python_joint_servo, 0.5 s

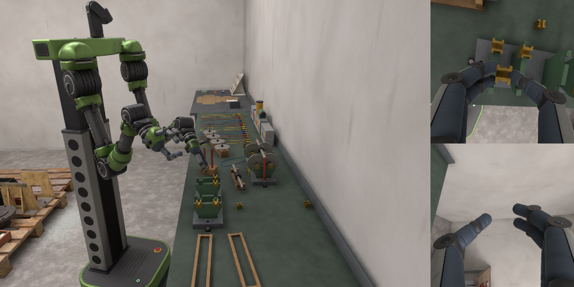R joints 25 15 132 0 -98 0, 604 -465 1259, 91 -42 -2, 2 0 100, 30, tips 0 -24 145, 12 23 147, -12 23 147. L joints -33 14 104 14 -66 135, 576 -95 1008, 43 -2 -90, 31 -94 17, 14, tips 0 17 144, 12 -14 146, -12 -15 146. Torso joints 679. Base. Camera 956 -1307 1600, -24 91 -35, 97 25 -2
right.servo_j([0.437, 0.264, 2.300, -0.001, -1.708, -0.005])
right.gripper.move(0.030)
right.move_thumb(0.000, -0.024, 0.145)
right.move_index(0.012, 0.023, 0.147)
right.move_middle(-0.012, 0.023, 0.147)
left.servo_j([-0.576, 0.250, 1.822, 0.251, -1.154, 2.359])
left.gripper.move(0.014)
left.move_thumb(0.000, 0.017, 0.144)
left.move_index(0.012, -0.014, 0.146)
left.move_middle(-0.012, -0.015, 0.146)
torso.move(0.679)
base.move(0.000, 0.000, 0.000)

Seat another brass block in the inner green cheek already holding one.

right.servo_j([0.437, 0.264, 2.301, 0.000, -1.709, -0.005])
right.gripper.move(0.031)
right.move_thumb(0.000, -0.023, 0.145)
right.move_middle(-0.012, 0.024, 0.146)
left.servo_j([-0.662, 0.289, 1.689, 0.233, -1.060, 2.422])
left.gripper.move(0.000)
left.move_thumb(0.000, -0.002, 0.136)
left.move_index(0.012, 0.005, 0.138)
left.move_middle(-0.012, 0.005, 0.137)
